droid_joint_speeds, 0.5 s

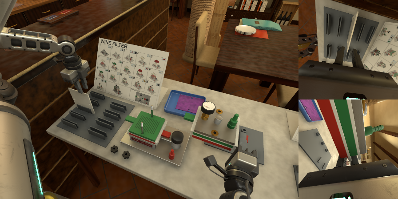R joints 28 32 -44 92 -29 -7 -18, 602 -98 195, 86 51 0, 2 -2 100, 11. L joints 48 108 -66 117 93 -70 132, 272 479 170, 0 0 -100, 86 51 1, 24. Torso joints 472. Base. Camera 192 -179 662, 40 59 -70, 82 -57 -1

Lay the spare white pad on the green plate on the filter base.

[0.00, 0.00, 0.00, 0.00, 0.00, 0.00, 0.00, 1.00, -0.07, -0.09, -0.08, -0.05, -0.09, 0.11, 0.03, 0.78, 0.000, 0.000, 0.000, 0.000]
